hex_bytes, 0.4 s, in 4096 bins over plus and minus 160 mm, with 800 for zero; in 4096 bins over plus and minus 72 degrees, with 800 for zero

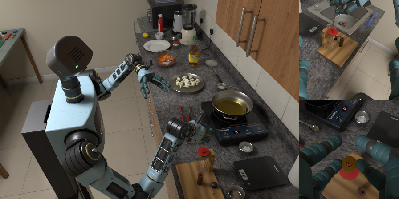R 201 773 725, 60 63 49, 63 -1 -77, 16, tips 19 -16 131, 19 16 131, -19 17 131, -19 -17 132. L -5 686 930, 52 37 -77, -76 -22 -62, 112, tips 19 66 131, 19 -66 131, -19 -66 131, -19 66 131. Base. Camera 1082, -4 62 78, 100 6 0

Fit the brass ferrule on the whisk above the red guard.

7977F4899800800800DC28008008008008008008007EC7FF800800800800800800800800800000800800800800800800800800800800800800800800800
